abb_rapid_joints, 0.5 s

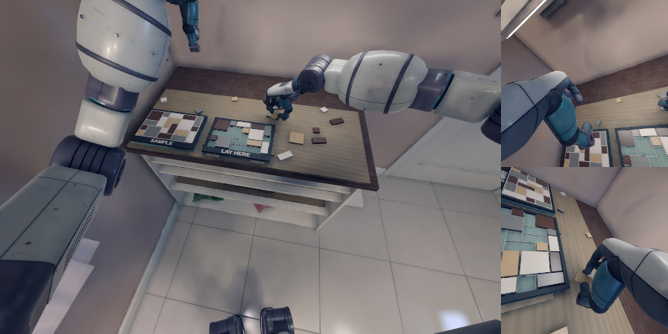R joints 100 52 -90 94 69 -42 15, 802 -217 59, 0 -1 -100, 84 54 -1, 10, tips 24 36 133, 26 77 135, 9 55 79. L joints 85 13 -32 95 23 -107 34, 838 48 336, 0 0 -100, -100 0 0, 33, tips 23 -22 138, 24 -95 140, 9 -54 93. Torso joints 452. Base. Camera 200 -11 615, 54 -9 -84, -16 -99 0
T_ROB_R: MoveAbsJ [99.7,51.8,-90.2,94.0,69.1,-42.0,15.3], vmax, fine, tool0;
T_ROB_R: g_MoveTo 10.0;
T_ROB_R: Set_thumb [24.0,35.6,133.3];
T_ROB_R: Set_index [26.3,77.1,135.3];
T_ROB_R: Set_middle [8.8,55.0,79.3];
T_ROB_L: MoveAbsJ [85.1,12.6,-31.7,95.3,22.8,-107.2,33.8], vmax, fine, tool0;
T_ROB_L: g_MoveTo 32.6;
T_ROB_L: Set_thumb [23.3,-21.5,138.4];
T_ROB_L: Set_index [23.9,-94.7,139.7];
T_ROB_L: Set_middle [8.6,-54.3,92.9];
Set_torso [451.5];
Set_base [0.0,0.0,0.0];

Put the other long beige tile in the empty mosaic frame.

T_ROB_R: MoveAbsJ [100.2,44.1,-90.6,93.8,82.6,-42.7,-7.8], vmax, fine, tool0;
T_ROB_R: g_MoveTo 0.0;
T_ROB_R: Set_thumb [24.4,42.2,130.5];
T_ROB_R: Set_index [27.5,70.2,132.4];
T_ROB_R: Set_middle [8.8,55.4,78.5];
T_ROB_L: g_MoveTo 32.8;
T_ROB_L: Set_thumb [23.1,-21.6,138.2];
T_ROB_L: Set_index [24.0,-94.3,139.7];
T_ROB_L: Set_middle [8.6,-54.3,93.0];
